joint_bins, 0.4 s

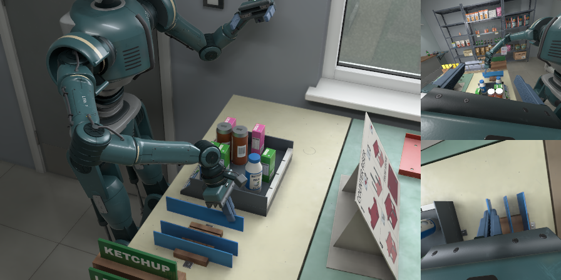R joints 81 55 -104 98 -115 57 53, 527 -286 108, 34 0 -94, 0 -100 0, 3. L joints 26 36 20 107 -56 96 -61, 389 249 433, 6 -100 -7, -93 -3 -36, 110. Torso joints 485. Base. Camera 881 -1291 1152, -31 74 -59, 93 37 -1

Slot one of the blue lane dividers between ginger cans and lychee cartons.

161 129 135 144 152 161 128 1 128 128 128 128 128 128 128 255 128 128 128 128
